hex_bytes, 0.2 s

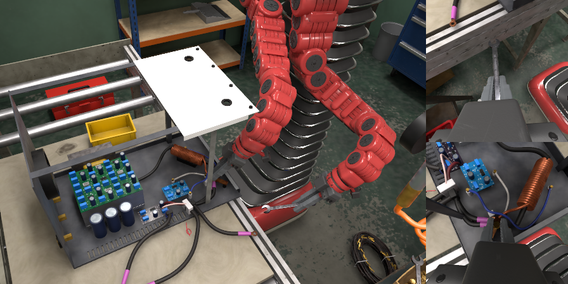R 56 854 688, -50 87 4, 6 -1 100, 12. L 311 894 608, -59 81 -3, -6 0 100, 9. Camera 916, 4 72 69, 100 -6 0

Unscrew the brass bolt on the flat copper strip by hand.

7E980080D87380775BFFF800800800800800800FFF
